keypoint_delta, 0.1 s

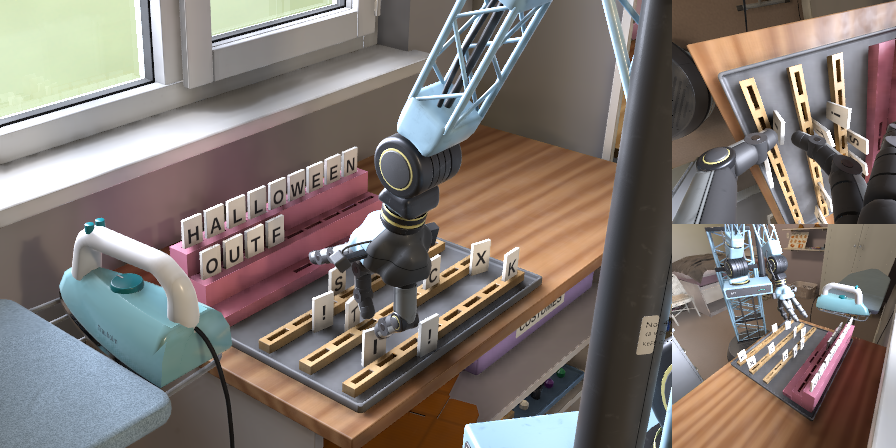R 71 734 1204, -14 96 23, -50 -27 82, 17, tips 0 -21 175, 30 127 155, 0 20 178, -30 127 155. Camera 823, 1 44 90, 100 -2 0

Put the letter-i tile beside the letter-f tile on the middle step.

R500515500497499504502501496t500501500i500501499m500500500r500501499
